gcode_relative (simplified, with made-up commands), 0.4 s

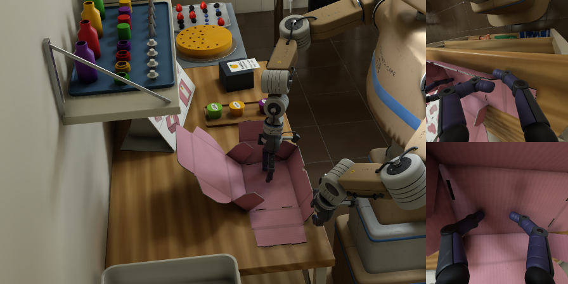R 432 -27 22, 15 12 -98, -1 99 12, 45, tips 0 -31 145, 0 30 147. L 329 199 32, 8 -50 -86, 7 86 -50, 0, tips 0 0 146, 0 -12 108. Base. Camera 659 1455 1237, -4 -81 -59, -99 9 -6

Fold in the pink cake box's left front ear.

T1 G91 G1 X0.1 Y-0.5 Z-0.2 A0.0 B0.0 C0.0 S51.6
T1 M100 (thumb) 0.0 1.0 1.0
T2 G91 G1 X51.4 Y-40.8 Z20.9
